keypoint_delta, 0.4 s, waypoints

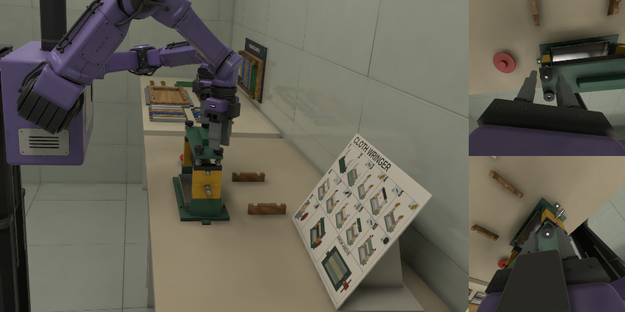R -8 386 1242, 0 100 0, -49 0 -87, 40. L -57 384 1486, 0 100 0, -11 0 -99, 40. Base. Camera 605, 3 32 95, 100 -8 0

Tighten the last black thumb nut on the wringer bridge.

R485488497443500501556500498 L479487497551501519448501479 B500500500
